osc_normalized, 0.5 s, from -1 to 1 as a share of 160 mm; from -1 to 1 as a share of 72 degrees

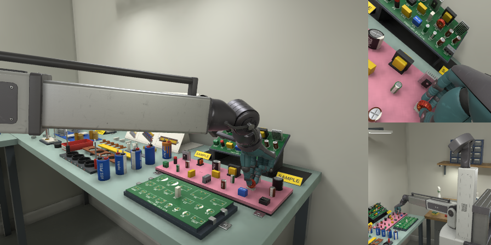R 866 -220 28, 0 0 -100, 99 12 0, 8, tips 16 36 121, 24 60 122, 7 58 122, -8 30 73, -16 31 63. Base. Camera 309 -566 312, 64 75 -18, 76 -65 0

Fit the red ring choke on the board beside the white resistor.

[-0.005, 0.002, 0.059, 0.000, 0.000, 0.000, 1.00, 0.000, 0.000, 0.000, 0.000, 0.000, 0.000, 0.000, 0.000, 0.000, 0.003, -0.008, -0.045, -0.001, 0.005, -0.026, 0.000, 0.000, 0.000]
